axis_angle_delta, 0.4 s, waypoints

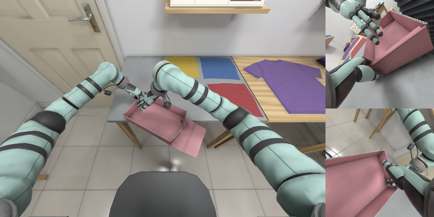R 465 35 856, 6 -27 -96, 17 95 -26, 25, tips 46 87 62, 23 122 80, 4 129 85. L 551 143 785, 0 0 -100, 15 99 0, 5, tips 12 -53 100, 18 -67 106, 4 -74 106. Base. Head 0 45. Camera 182 1 1280, 54 0 -84, 0 -100 0

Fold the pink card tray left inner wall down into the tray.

right position: 0.1 0.8 0.0; rotation: -0.04 0.09 -1.00 1.3; thumb: 0.0 0.0 0.0; index: 0.0 0.0 0.0; middle: 0.0 0.0 0.0
left position: 0.5 0.5 0.1; rotation: -0.05 0.04 1.00 2.8; gripper: 0.0; thumb: 0.4 -2.0 -1.4; index: -0.1 2.2 -0.5; middle: 0.0 0.9 -0.2
base: 0.0 0.0 0.0
